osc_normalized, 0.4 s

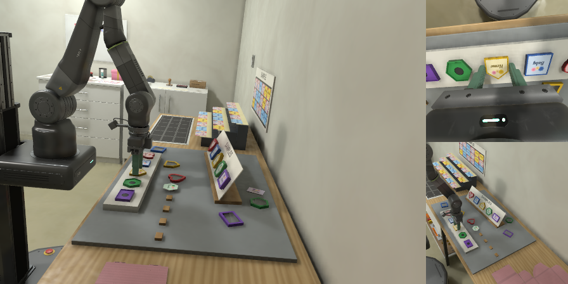R 384 -100 52, 0 0 -100, 0 100 0, 50. Base. Camera 597 -1148 487, 3 96 -29, 99 0 10

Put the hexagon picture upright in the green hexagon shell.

[0.004, -0.002, 0.019, 0.000, 0.001, -0.007, -0.07, 0.000, 0.000, 0.000]
